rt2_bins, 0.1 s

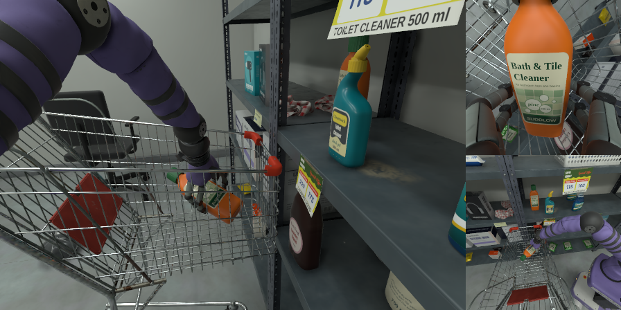R 674 197 795, 32 13 -94, 95 -2 32, 74, tips 19 -47 147, 18 42 147, -18 43 147, -18 -47 146. Camera 187 -272 1204, 73 56 -39, 60 -80 -4

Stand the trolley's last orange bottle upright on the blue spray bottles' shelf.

0 130 128 140 137 122 118 136 128 128 128 128 128 128 128 128 128 128 128 128
